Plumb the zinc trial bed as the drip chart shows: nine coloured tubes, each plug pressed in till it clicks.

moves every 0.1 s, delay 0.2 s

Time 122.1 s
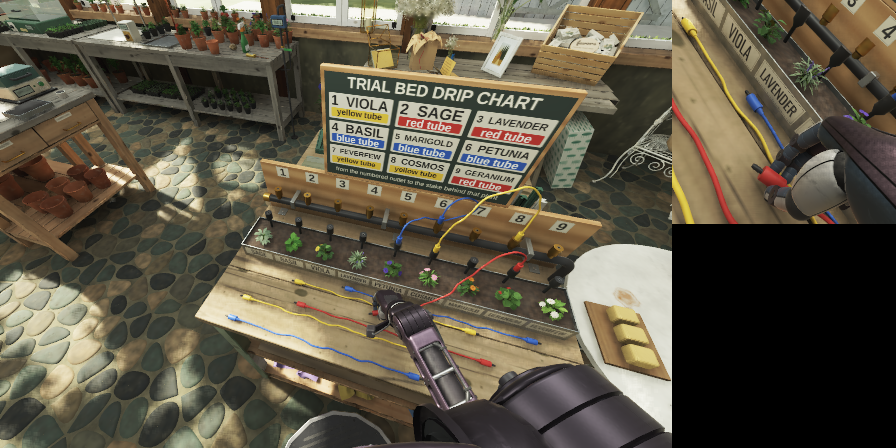C548 R529674323495600501489498599009t513530604i520552605m505551605r492533549l482534544e559627237 E483549

R497473500506495484500
R498478500506496486500r499501499l500501500
R497484500505496488500
R497489499504497491500
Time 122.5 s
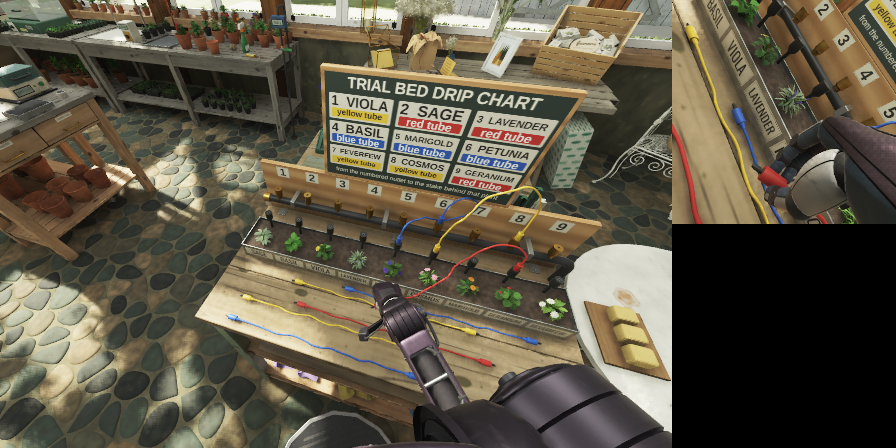C548 R529662323515598511481492598009t513530604i520552605m505551605r492534548l482534543e557627236 E483549

R498493500
R499497500
hold
hold
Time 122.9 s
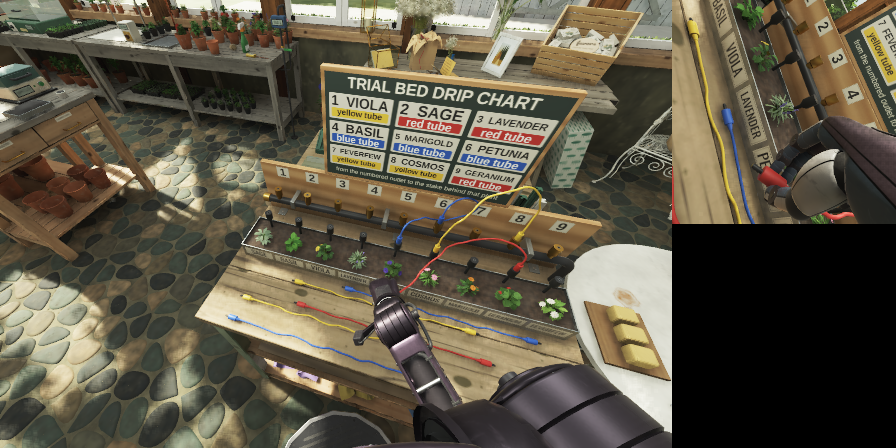C548 R528657323527595517476489596009t513530604i520552605m505551605r491535547l482535543e556627236 E483549

hold
hold
R499501500500500499500
hold
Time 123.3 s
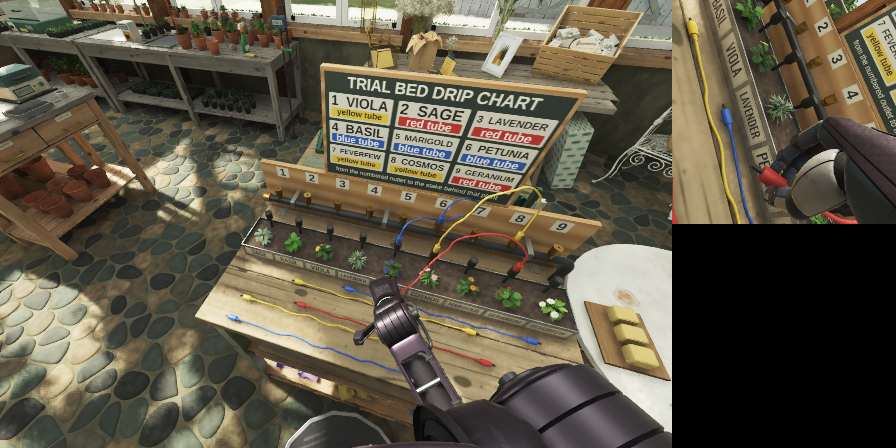C548 R528657323526595517476489596009t513530604i520552605m505551605r491535547l482535543e556627236 E483549

hold
hold
hold
B499498495
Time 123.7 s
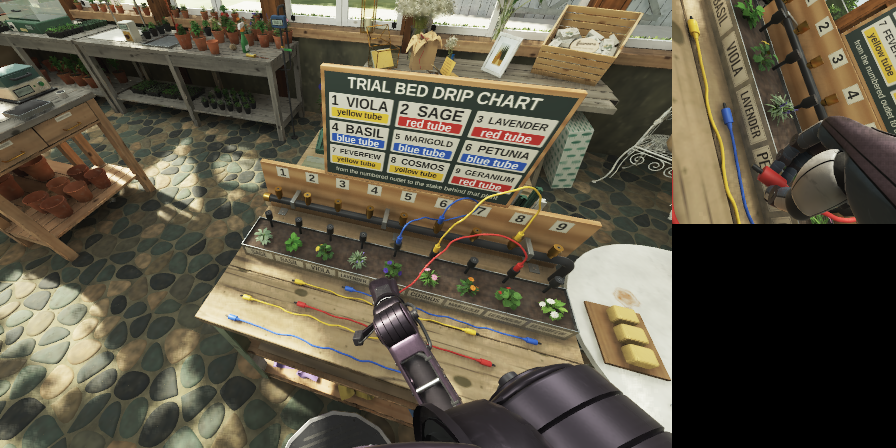C548 R529657323527595517475490596009t513530604i520552605m505551605r491535547l482535543e556627236 E483549

B497493483
B495487467
B492481452
B490476440
B488472431
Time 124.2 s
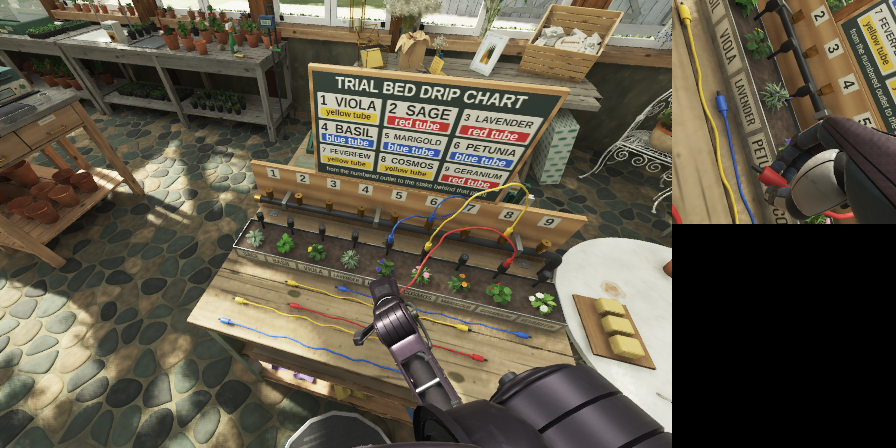C548 R529657323527595517475490596009t513530604i520552605m505551605r491535547l482535543e557627235 E483549

R500500499t500513495r500501500 B488471427
Rt499509497i500495498m500494498 B487472428
B488473431
B490476439
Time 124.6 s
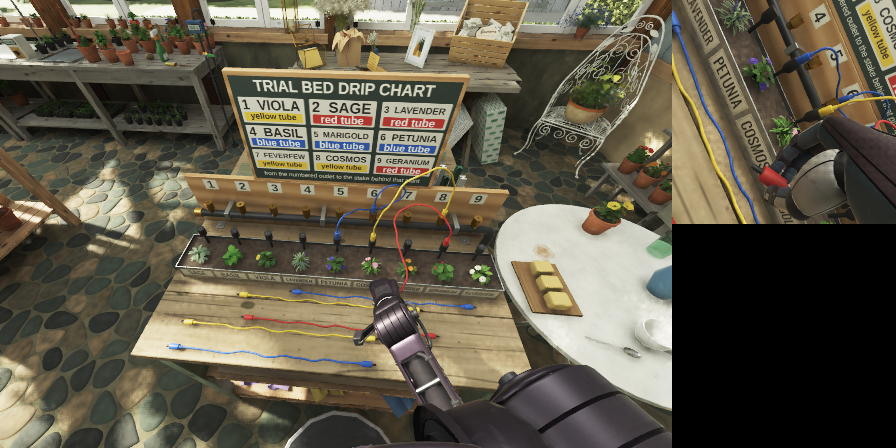C548 R529657323527595517475490596009t513530604i520551605m505551605r491535547l482535543e556627235 E483549

Rt501510497i499496499 B492480450
B494486464
B497492480
hold
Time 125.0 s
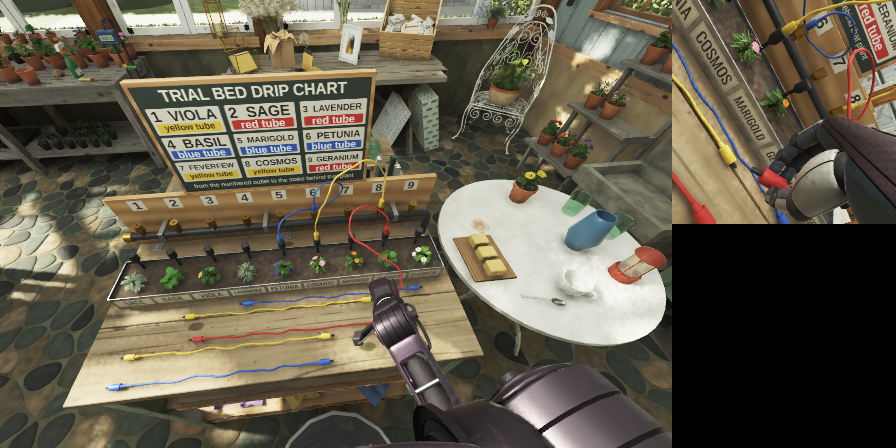C548 R528657323527595517475489596010t511529604i520551604m505552605r491536547l482535543e556627235 E483549

hold
hold
hold
hold
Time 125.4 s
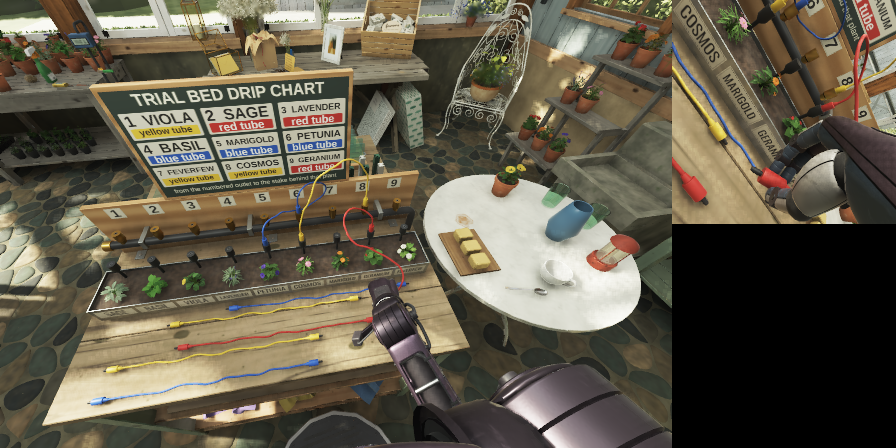C548 R528657323527595517475489596010t512529604i520551605m505552605r491536547l482535543e556627236 E483549

hold
Rt502510497
hold
hold
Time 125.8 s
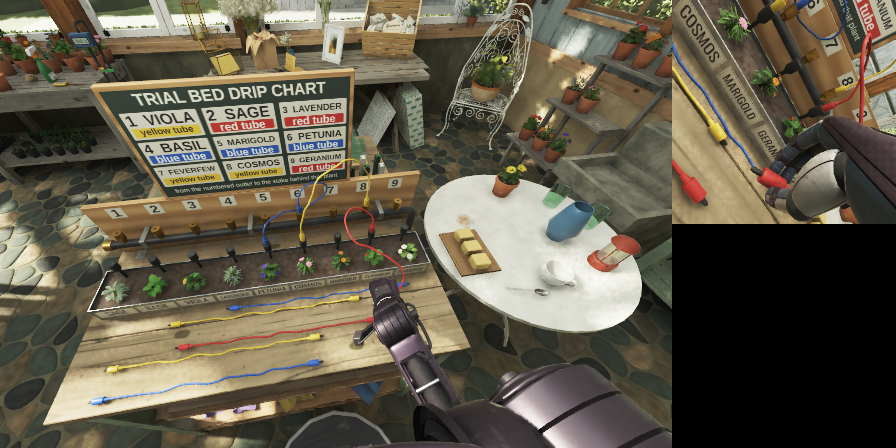C548 R528657323527595517475490596010t512529604i520551605m505552605r491536547l482535543e556627236 E483549

hold
hold
hold
hold
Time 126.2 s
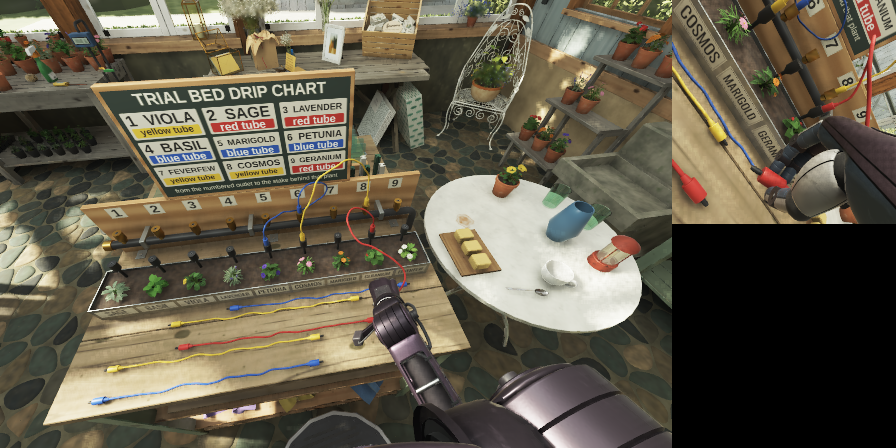C548 R528657323527595517475490596010t512529604i520551605m505551605r491536547l482535543e556627236 E483549

hold
hold
hold
hold
